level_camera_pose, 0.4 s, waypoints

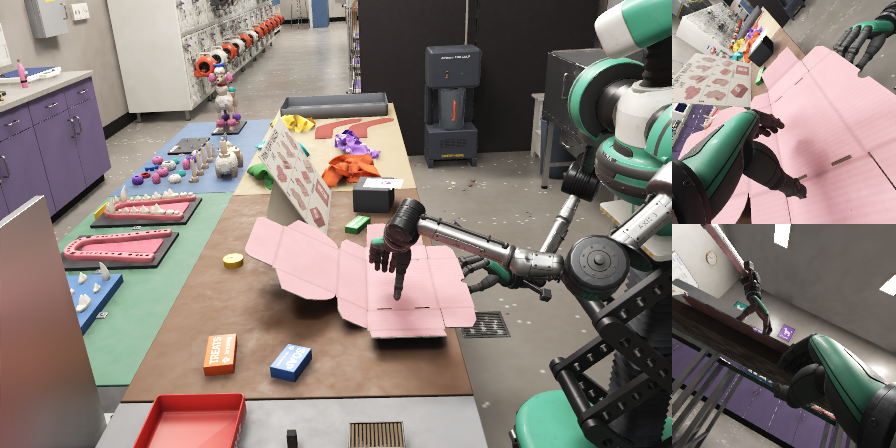R 270 726 1251, -90 30 -31, -29 -95 -8, 22, tips 15 28 124, 21 65 126, 4 65 125, -13 66 122, -27 68 109. L 91 620 1100, -14 99 4, 6 5 -100, 95, tips 15 9 124, 21 -101 125, 4 -101 125, -13 -102 122, -28 -101 104. Base. Camera 1476, -2 40 92, 100 5 0
R568682563410530469471405492022t500500500i500500500m500500500r500500500l500500500 L523655525486599504506505400095t500500500i500500500m500500500r500500500l500500500 B500500500

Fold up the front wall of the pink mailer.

R566682557410530469471405492022i499500500r500499500 L521666527487599502497501400095r500501500
